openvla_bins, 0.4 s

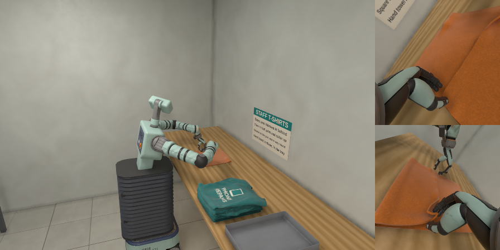R 167 292 2055, -16 93 34, 19 -31 93, 24, tips 13 21 105, 17 58 105, 3 58 105. L 125 223 2305, -20 94 29, -98 -17 -15, 22, tips 13 -22 104, 17 -57 106, 4 -57 105. Base. Camera 960, -1 -95 -31

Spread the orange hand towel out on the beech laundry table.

128 120 125 128 128 128 116 128 126 128 128 133 127 128 133 128 147 123 133 130 137 100 99 128 131 128 128 125 128 128 125 128 128 128 128
